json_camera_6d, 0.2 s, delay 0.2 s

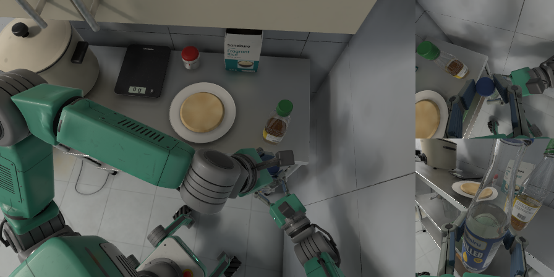R 148 102 664, -46 -73 50, 87 -47 10, 52. L 142 59 529, 64 -1 77, 43 84 -34, 32. Camera 736, -9 -34 -93
{"right": {"position": [0.148, 0.102, 0.664], "rotation": [-0.164, -0.488, -0.858, 0.875, -0.474, 0.102], "gripper": 0.052}, "left": {"position": [0.142, 0.059, 0.529], "rotation": [0.638, -0.548, -0.541, 0.427, 0.836, -0.344], "gripper": 0.032}}

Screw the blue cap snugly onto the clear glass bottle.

{"right": {"position": [0.148, 0.102, 0.664], "rotation": [-0.164, -0.488, -0.857, 0.875, -0.474, 0.102], "gripper": 0.036}, "left": {"position": [0.142, 0.061, 0.532], "rotation": [0.638, -0.548, -0.541, 0.427, 0.836, -0.344], "gripper": 0.022}}
